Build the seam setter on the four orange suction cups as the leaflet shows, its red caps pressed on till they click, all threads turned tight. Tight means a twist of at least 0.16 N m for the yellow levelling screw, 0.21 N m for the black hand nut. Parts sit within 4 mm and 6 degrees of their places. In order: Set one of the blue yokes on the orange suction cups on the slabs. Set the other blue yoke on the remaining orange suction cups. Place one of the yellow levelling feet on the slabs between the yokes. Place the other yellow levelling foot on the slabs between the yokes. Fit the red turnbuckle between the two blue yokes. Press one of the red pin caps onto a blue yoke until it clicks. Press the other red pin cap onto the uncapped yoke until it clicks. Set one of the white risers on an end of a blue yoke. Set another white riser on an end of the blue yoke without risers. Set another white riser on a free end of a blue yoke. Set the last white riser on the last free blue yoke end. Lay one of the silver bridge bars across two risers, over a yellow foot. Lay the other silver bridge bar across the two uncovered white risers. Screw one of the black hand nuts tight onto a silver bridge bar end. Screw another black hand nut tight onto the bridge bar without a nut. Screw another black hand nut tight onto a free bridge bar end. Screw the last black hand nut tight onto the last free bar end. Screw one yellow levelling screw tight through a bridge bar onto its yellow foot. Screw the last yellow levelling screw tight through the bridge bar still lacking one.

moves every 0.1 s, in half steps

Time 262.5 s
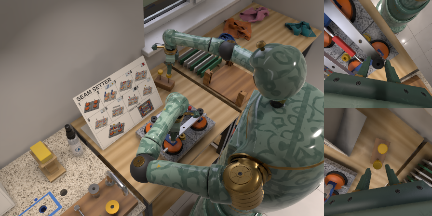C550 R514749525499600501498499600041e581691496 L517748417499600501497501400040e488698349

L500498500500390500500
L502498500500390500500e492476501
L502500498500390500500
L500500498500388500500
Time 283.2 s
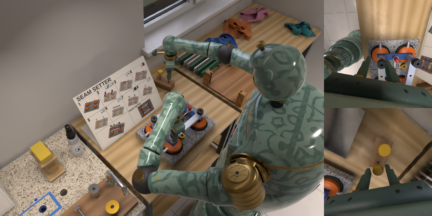C550 R514759525499600501498499600041e580695494 L513739407500600501446499584041e490707341

L470518410498466500500e489508403
L468518411498466498500e495506400
L468518411498464500500e502504397
L468520411498464500500e509504399
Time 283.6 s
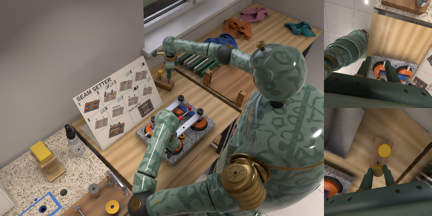C550 R514760525499600500498499600029e579695494 L506743387499600501426499567041e488708319

R502502500500500500504 L468518413500466500500
L470520418500468500500
L480526442498478500500
L489530469498488500500
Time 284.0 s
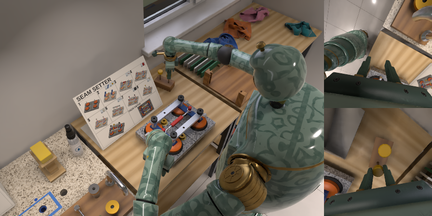C550 R514760525499600501498499600029e579696494 L500748371499600501413499549041e493709300

L495520488
hold
hold
hold
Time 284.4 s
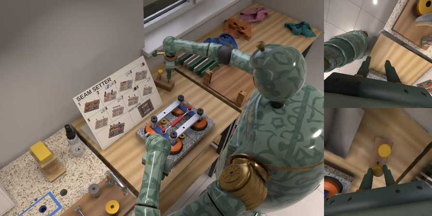C550 R514760525499600501498499600029e579696494 L499750369499600501412499547041e494710298

R502476500
R502448498
R500416498500498500500
R501398492500494498500
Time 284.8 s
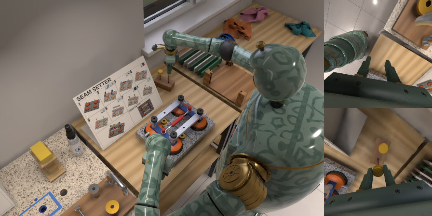C550 R514747525499600501497499600029e581692496 L499750369499600501412499547041e494710298

R505398471500476498500
R509408449500456500500
R514434430498442500500
R514460418498432498500
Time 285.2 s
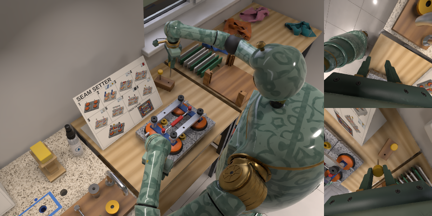C550 R516730513499600501463498593029e587686500 L499750369499600501412499547041e494710298

R514474412498426498500
R514478410498424498500
R516478410500424498500
R518478412500424498500
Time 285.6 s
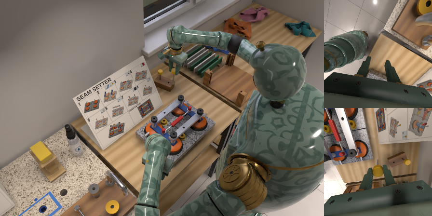C550 R519725494499600502419498559029e590686501 L499750369499600501412499547041e494710298

R516478412498424498500
R514478412498424498500
R514478410498424498500
R516478410498424498500
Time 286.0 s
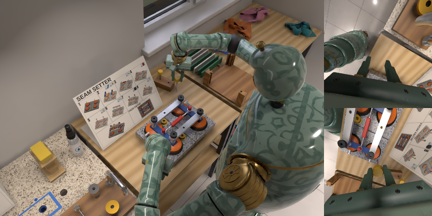C550 R522720475500600501400500506029e588685501 L499750369499600501412499547041e494710298

R516478410500424500500
R516478412500426500500
R516478412498426498500
R514478412498426498500e460484482
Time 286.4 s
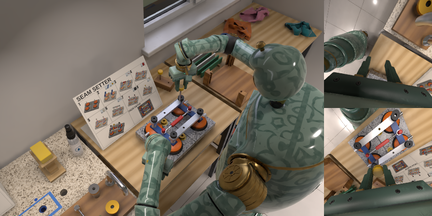C550 R525716456500600501412500452029e581683498 L499750369499600501412499547041e494710298

R514478414498426500500e460474480
R516480414498426500500e458476476
R516486414500426500500e453478472
R514496416500430500500
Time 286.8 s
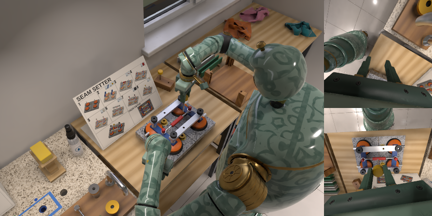C550 R528713437499600502452501413029e572678493 L499750369499600501412499547041e494710298

R512528431498442498500
R509558451498458498500
R506558475498478500500
R503542492
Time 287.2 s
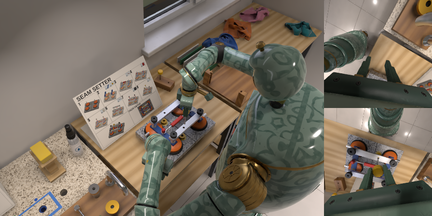C550 R529723428500600500476500403029e566687487 L499750369499600501412499547041e494710298

R502524500
hold
hold
hold
hold
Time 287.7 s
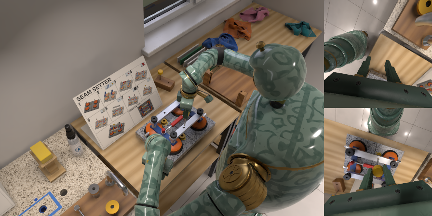C550 R530725428500600500476500403029e567690487 L499750369499600501412499547041e494710298

R498508500
R496516498
R498520498
R500520500e505524493
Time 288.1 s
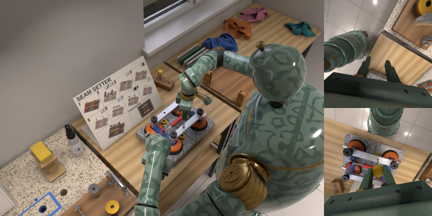C550 R529729428500600500476500403029e567693486 L499750369499600501412499547041e494710298

Re504518496
R502502500
hold
hold
R500516500
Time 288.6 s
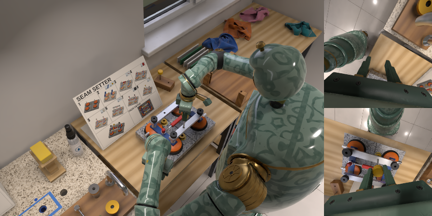C550 R529730428500600500476500403029e568695486 L499750369499600501412499547041e494710298

R500534500500500502500
R502548500
R502552500500498504500
R502540500
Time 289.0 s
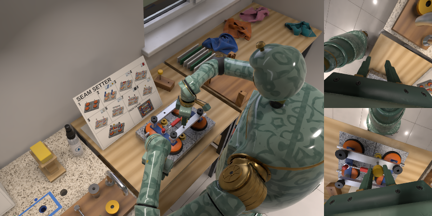C550 R529739428499600500476500403029e571704484 L499750369499600501412499547041e494710298

R500526500
R500520500
R500518500e509522491
R500514500500500498500e507518491
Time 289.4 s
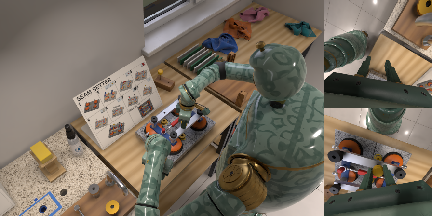C550 R529744429498600500476500403029e574710483 L499750369499600501412499547041e494710298

R500512500500504496500
R500508498500526498500
R498502498502552500500
R498502500502580500500e493480509
